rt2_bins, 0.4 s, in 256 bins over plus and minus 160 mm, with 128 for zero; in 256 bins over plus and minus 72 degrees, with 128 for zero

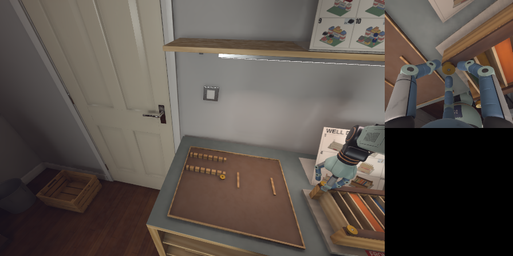R 549 -234 991, -1 1 -100, -87 -50 0, 37, tips 0 -27 147, 21 16 146, -23 13 147. Base. Camera 55 229 1573, 78 18 -60, 22 -98 0

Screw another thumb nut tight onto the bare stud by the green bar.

0 129 128 128 129 128 200 189 128 131 128 126 128 128 128 128 128 128 128 128
